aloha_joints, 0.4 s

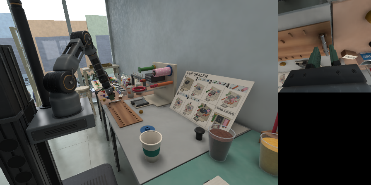R joints -50 40 114 -33 20 -100, 370 312 59, 24 0 -97, 0 100 0, 28. Torso joints 510. Base. Camera 151 -766 452, 39 87 -32, 90 -43 -7
[-0.868, 0.706, 1.985, -0.574, 0.347, -1.739, 0.29, 0.510, 0.000, 0.000, 0.000]

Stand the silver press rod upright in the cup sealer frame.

[-0.864, 0.783, 1.956, -0.656, 0.306, -1.655, 0.29, 0.510, 0.000, 0.000, 0.000]
